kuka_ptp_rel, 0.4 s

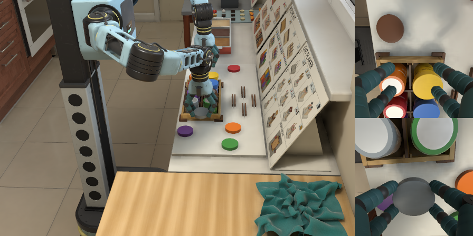R joints 89 54 -110 120 78 -72 71, 389 -187 842, 1 0 -100, 100 -6 1, 40, tips 19 -28 130, 19 28 131, -19 28 131, -19 -29 131. L joints 92 46 -106 121 -97 76 75, 390 137 881, 1 0 -100, 100 0 1, 50, tips 19 33 131, 19 -33 130, -19 -33 131, -19 33 130. Torso joints 687. Base. Camera 480 -1524 1673, -11 84 -54, 99 10 -5

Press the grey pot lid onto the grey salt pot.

R: PTP_REL {A1 1.79, A2 -9.55, A3 2.02, A4 3.38, A5 1.95, A6 -2.71, A7 10.30}
R: GRIP(25.2)
L: PTP_REL {A1 -4.05, A2 10.47, A3 -5.66, A4 6.03, A5 -9.38, A6 -4.30, A7 -2.17}
L: GRIP(51.6)
L: SET_index({index_x 0.0, index_y -0.4, index_z 1.0})
